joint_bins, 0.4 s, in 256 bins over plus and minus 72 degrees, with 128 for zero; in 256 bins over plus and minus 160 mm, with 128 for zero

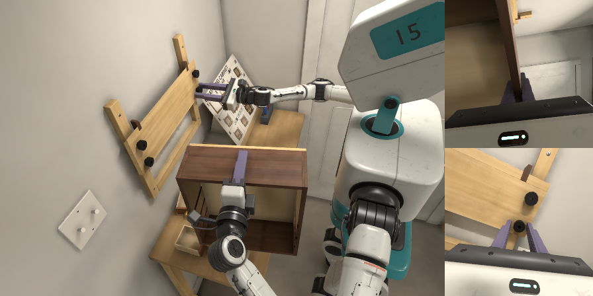R joints 61 37 -58 101 -7 -51 55, 723 -165 399, 100 9 1, 9 -97 23, 42. L joints -2 72 28 120 153 -57 38, 376 203 494, 26 -97 0, 0 0 100, 12. Torso joints 393. Base. Camera 156 656 1040, 37 -60 -70, -90 -42 -11

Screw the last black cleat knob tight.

150 135 98 128 130 125 70 84 128 128 128 128 128 128 128 0 128 128 128 128
